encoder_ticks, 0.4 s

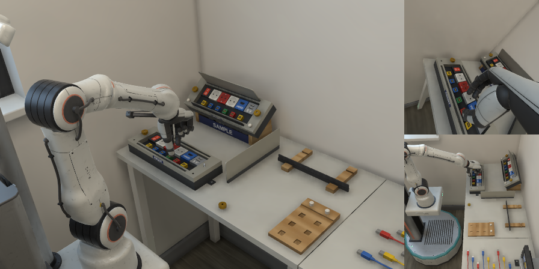R joints -17 -11 131 25 31 -55, 488 209 104, 3 3 -100, 78 63 4, 42, tips 21 35 177, 34 98 178, 9 98 178, -14 57 94, -30 55 85. Torso joints 385. Base. Camera -303 -835 929, 57 64 -52, 71 -70 -8
1856,1920,3541,2335,2397,1420,42,21,35,177,34,98,178,9,98,178,-14,57,94,-30,55,85,385,0,0,2048

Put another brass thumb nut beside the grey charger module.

2095,1870,3587,2415,2579,1049,42,21,35,177,33,99,178,9,98,178,-14,58,93,-30,55,85,385,0,0,2048
